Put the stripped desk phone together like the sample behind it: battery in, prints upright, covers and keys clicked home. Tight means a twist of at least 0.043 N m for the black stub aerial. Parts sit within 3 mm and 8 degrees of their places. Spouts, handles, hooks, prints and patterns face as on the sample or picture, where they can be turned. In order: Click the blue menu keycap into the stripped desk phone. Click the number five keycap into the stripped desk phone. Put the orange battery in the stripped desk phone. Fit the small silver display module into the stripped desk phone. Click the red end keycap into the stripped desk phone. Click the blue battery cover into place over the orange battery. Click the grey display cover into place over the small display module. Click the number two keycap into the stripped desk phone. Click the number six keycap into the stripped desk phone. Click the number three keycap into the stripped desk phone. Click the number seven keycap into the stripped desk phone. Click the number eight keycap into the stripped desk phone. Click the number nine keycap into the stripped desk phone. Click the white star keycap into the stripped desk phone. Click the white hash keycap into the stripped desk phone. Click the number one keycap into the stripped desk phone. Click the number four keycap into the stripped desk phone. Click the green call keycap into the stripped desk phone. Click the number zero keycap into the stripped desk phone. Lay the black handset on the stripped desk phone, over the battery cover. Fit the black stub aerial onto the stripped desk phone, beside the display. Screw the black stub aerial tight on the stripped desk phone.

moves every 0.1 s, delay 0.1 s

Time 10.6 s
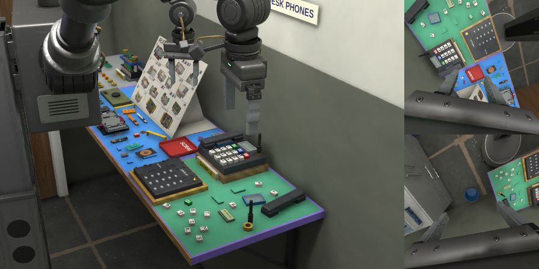C527 R521610479500600500470500595110e462533456 L488647620500600500401500512058e463539664

L486532548500466500500e501531549
L484531549500466500500e497539557
L482529550501466500500e492542559
L481526552501466500500e484542559
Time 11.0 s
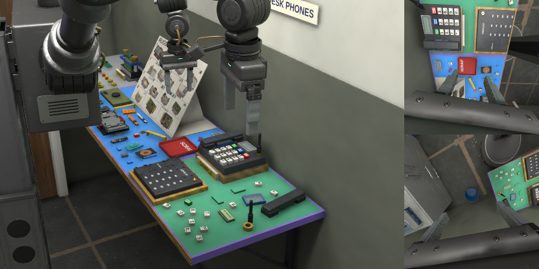C527 R521610479500600500470500595110e462533456 L482661639500600499406499465058e463551684

L480523551500466500500e475541558
L478522552500466500500e467537555
L477520552501466500500e461535552
L476517552501466500500e456532546
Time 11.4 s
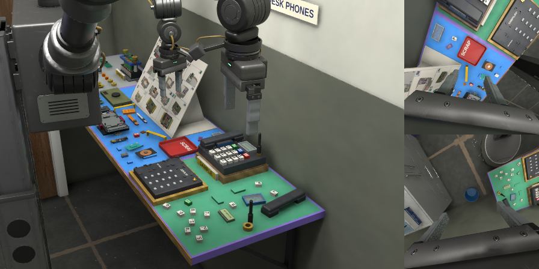C527 R521610479500600500470500595110e462533456 L474671660500600499434499425058e453568708

L475516551500466500500
L474514552500466500500
L473513552501466500500e441524534
L472511551501467500500
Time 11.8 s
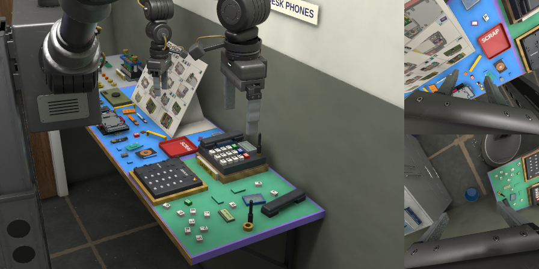C527 R521610479500600500470500595110e462533456 L463678682500600499477499403058e432579726

L472510552501467499500
L472509552501466498500
L471508552501466497500
L471506552502466496500
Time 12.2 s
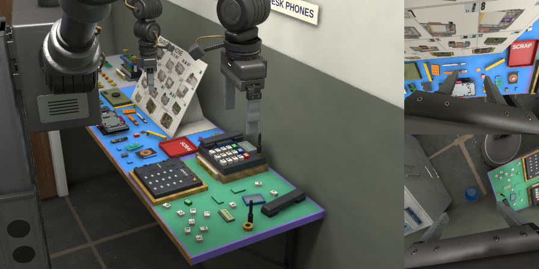C527 R521610479500600500470500595110e462533456 L452682703502600500524500403058e406588735

L470505552503466495500
L470505551504466495500
L470505551505466496500
L471503552506466496500
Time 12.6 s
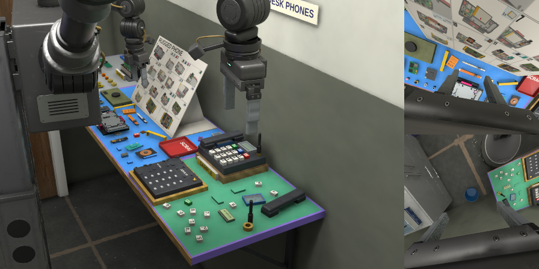C527 R521610479500600500470500595110e462533456 L439685724507600505566499425058e380596736

L471503552506466497500
L471502552506466497500
L472501552506467498500
L473501552506467499500
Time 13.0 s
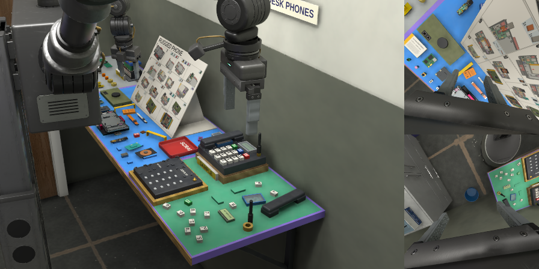C527 R521610479500600500470500595110e462533456 L427686745507599516594499465058e365601733

L474501551505467500500
L479500544504469501500
L485500535503474501500
L492500523502482501500
